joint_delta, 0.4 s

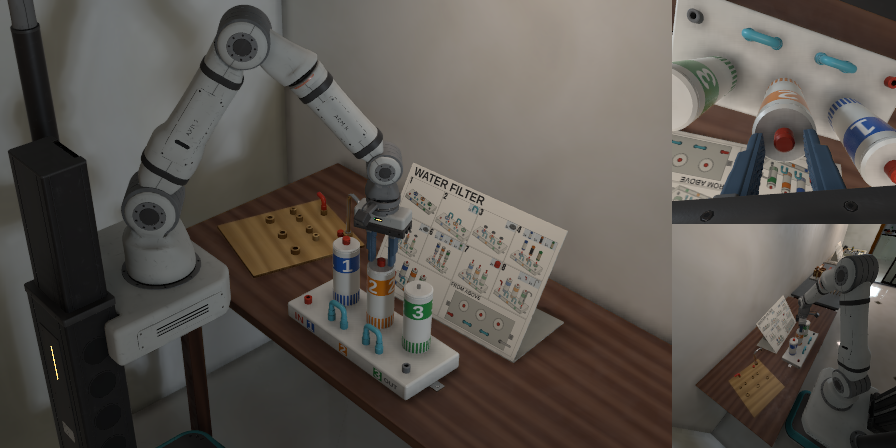R joints 42 25 117 0 39 -64, 406 -306 209, 0 0 -100, -38 93 0, 33. Torso joints 538. Base. Camera -796 -1515 1375, 56 63 -54, 75 -67 0

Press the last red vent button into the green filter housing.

R495484496500521502500 B500500500
